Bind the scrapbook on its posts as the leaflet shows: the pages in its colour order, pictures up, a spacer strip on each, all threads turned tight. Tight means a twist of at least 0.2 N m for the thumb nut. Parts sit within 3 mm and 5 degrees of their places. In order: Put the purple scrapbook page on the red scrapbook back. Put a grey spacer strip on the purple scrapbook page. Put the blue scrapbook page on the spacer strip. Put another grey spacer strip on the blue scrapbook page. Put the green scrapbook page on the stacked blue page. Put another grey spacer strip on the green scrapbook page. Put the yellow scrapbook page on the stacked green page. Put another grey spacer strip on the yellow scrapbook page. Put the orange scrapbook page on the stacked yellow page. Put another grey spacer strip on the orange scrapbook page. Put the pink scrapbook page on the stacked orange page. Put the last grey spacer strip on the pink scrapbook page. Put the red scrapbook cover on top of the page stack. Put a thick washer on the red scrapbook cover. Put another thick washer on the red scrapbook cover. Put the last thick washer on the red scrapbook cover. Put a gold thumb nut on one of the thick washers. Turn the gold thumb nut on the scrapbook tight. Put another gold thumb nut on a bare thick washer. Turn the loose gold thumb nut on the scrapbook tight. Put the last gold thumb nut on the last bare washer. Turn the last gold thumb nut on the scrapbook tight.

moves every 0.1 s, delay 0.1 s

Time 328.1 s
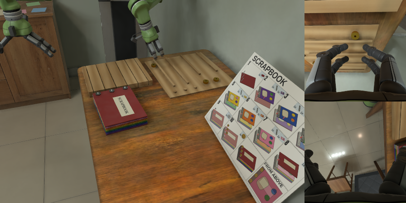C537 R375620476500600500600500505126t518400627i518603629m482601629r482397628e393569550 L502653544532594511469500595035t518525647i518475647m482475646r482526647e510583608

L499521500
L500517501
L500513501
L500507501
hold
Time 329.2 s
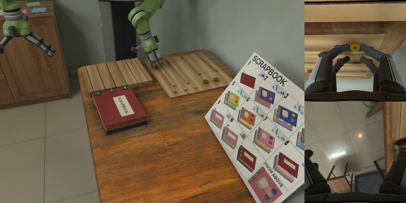C537 R375620476500600500600500505126t518400627i518603629m482601629r482397628e393569550 L502662544533594510469500595022t518518647i518481647m482483647r482518647e509586607

Lt500495497i500510496m500506497r500494497
Lt500492496i500514494m500508496r500491496
Lt500495498i500508497m500503499r500497499
Lt500498499i500504499m500497501r500503501
hold
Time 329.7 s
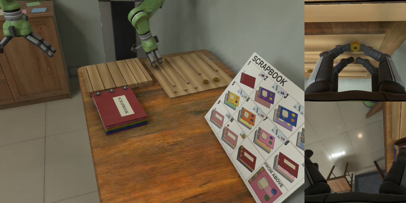C537 R375620476500600500600500505126t518400627i518603629m482601629r482397628e393569550 L502662544533594511469500595020t518518646i518482646m482490643r482509643e509586607

Lt500497499
Lt500495499i500505499m500499500r500500501
hold
hold
hold
L500489501
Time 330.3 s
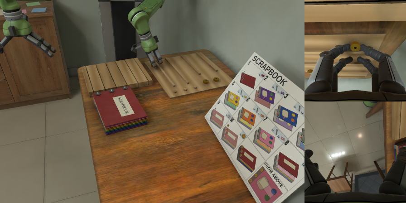C537 R375620476500600500600500505126t518400627i518603629m482601629r482397628e393569550 L502662544533594511469500595021t518518646i518481647m482486645r482513646e509586607

Re500499500 L499478499e501500502
L493473489500504500500
L485475477500508500500t500495499i500508498m500502500r500499499
L477481465500512500500t500496499i500507498m500501500r500500499
L472488457500515500500
